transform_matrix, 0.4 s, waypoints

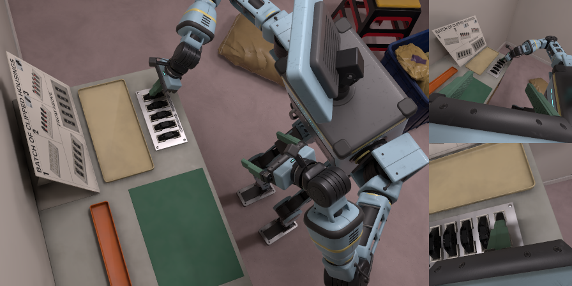R 460 -411 43, 52 -9 -85, -18 -98 0, 0. L 412 80 458, 15 -83 -54, -98 -19 2, 110. Base. Camera 891 389 1515, -32 -32 -89, -86 49 13
right matrix: 0.835 -0.175 0.522 0.460 -0.150 -0.985 -0.091 -0.411 0.530 -0.003 -0.848 0.043; gripper: 0.000
left matrix: 0.122 -0.981 0.148 0.412 -0.529 -0.191 -0.827 0.080 0.840 0.022 -0.542 0.458; gripper: 0.110
base: 0.000 0.000 0.000

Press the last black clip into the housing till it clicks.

right matrix: 0.843 -0.176 0.508 0.460 -0.153 -0.984 -0.087 -0.411 0.515 -0.005 -0.857 0.073
left matrix: 0.125 -0.981 0.149 0.413 -0.528 -0.192 -0.827 0.079 0.840 0.024 -0.542 0.458
base: -0.001 0.000 0.000
